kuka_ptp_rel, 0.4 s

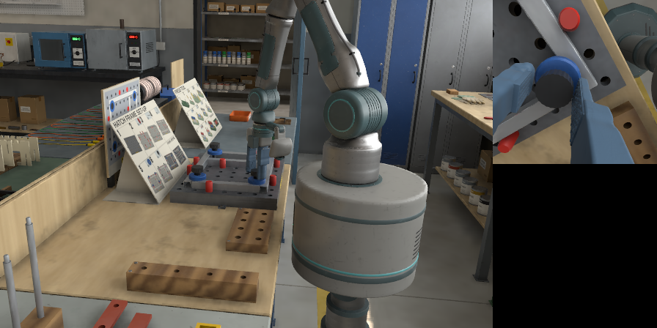R joints 23 27 141 1 12 -82, 346 -130 96, 0 0 -100, -85 53 0, 47. Torso joints 254. Base. Camera -217 1200 598, 40 -86 -31, -90 -43 2

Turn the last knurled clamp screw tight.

PTP_REL {A1 2.94, A2 0.45, A3 -1.32, A4 -0.18, A5 0.94, A6 -52.70}
